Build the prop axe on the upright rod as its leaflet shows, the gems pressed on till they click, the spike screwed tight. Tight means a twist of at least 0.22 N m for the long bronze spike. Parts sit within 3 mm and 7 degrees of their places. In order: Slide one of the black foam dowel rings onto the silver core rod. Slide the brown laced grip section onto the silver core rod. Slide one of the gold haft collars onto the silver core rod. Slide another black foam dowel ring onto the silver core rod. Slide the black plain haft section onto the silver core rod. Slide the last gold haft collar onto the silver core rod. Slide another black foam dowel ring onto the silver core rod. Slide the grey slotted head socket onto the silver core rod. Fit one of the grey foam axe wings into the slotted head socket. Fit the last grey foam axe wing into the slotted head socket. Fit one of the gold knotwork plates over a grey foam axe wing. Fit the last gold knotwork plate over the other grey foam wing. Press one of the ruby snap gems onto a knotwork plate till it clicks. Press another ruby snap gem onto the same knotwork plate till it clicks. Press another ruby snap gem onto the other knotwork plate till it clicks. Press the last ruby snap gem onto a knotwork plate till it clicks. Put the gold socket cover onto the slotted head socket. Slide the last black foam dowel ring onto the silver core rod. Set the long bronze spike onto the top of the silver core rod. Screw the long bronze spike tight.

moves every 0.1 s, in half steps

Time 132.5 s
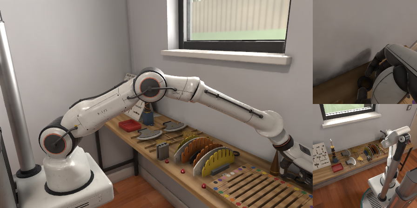C516 R629630430509597521593499464019t524538654i524594656m509563595r486559585l469557577e494532425

R500470500i500498500m500500498r500501498
R497484500t500502499l501500500
Rm500500501r500500501
hold
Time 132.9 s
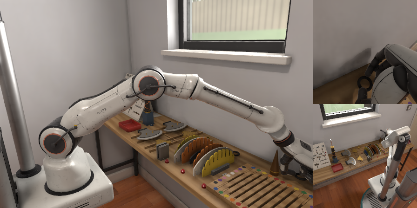C516 R629628430508597521593500464019t524538654i524594657m509563594r486559584l470558576e494531425

hold
R490492502
R479486503499498502500
R462476507497496503500
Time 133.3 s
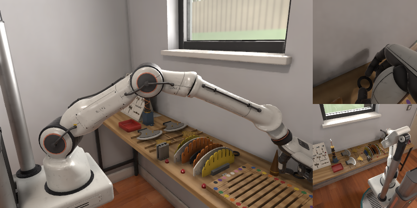C516 R626626431508598520594500465019t524538654i524594657m509563595r486559584l470558576e492528425

R444470513495494506500
R428458519492490506500t500503499
R417450523492488506500i500497498m500500499r499500499
R414444529492488506500t500504499i500496498m500500498r499501498l500500498
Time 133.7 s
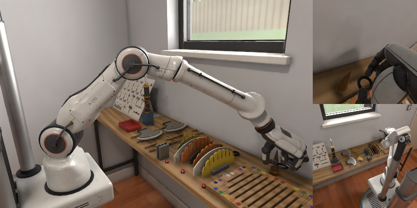C516 R610617435504599515596501472019t524538654i524594656m509563594r486559584l470558576e482514427

R415442535492486506500i501495498m500501497r500501497l500501497
R417442542493484505500t501505499m500501497r500501497
R418440546493484505500t501506498m500501497r500501498l500501498
R423442552495484503500i501495498r500501498
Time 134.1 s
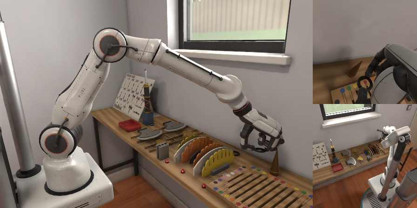C516 R593604444502599510598500482019t524538654i524594656m509564590r486560580l469559573e465501429

R428442556495482503500t500506498
R429444560495482503500
R431446567497482503500
R433448572497480503500
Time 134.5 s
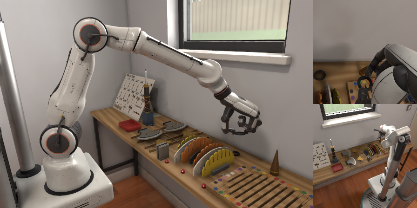C516 R578593458501600506600500496019t524538654i524594656m509564589r486561580l469559572e451493432

R436450574499480502500
R439452577499480502500
R439454580499480502500
R439456582499480502500
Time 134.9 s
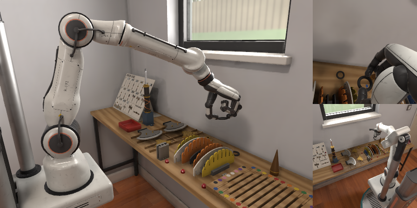C516 R565583475501600504599499511019t524538654i524594656m509564589r486561580l469559572e439489432

R441458584502480501500
R444460584502482501500
R445460585502482501500
R444462586503480503500
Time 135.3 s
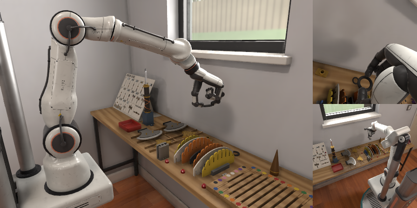C516 R553574493501600504597498524019t524538654i524594656m509564589r486561580l469559572e432488433

R445464585503480503500
R445466585503480503500
R444466584502482504500
R442466585503482505500
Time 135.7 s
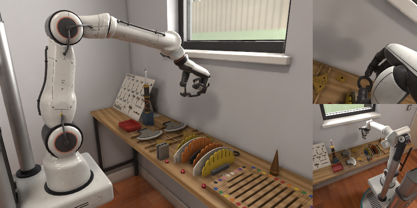C516 R541567512499600504593499538019t524539654i524594656m509564589r486561580l469559572e429487434

R442466585505482504500
R442468585505482504500
R442468585505482504500
R441470584505484504500
